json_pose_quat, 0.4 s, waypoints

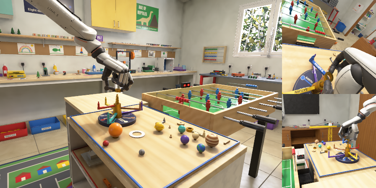R 665 55 932, 4 4 -100, 83 -56 1, 12, tips 25 44 154, 25 90 156, 9 64 89, -14 61 79, -31 59 72. Base. Camera 292 -677 1101, 56 80 -21, 82 -57 2
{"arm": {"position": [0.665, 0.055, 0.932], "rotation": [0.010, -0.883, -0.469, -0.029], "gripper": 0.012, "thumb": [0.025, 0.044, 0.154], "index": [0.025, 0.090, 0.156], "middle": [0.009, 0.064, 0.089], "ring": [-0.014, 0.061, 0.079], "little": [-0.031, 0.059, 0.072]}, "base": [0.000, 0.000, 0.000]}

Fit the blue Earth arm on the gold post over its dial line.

{"arm": {"position": [0.658, 0.052, 0.929], "rotation": [0.009, -0.890, -0.455, -0.017], "gripper": 0.000, "thumb": [0.027, 0.062, 0.146], "index": [0.028, 0.070, 0.147], "ring": [-0.014, 0.062, 0.079]}, "base": [0.000, 0.001, 0.000]}
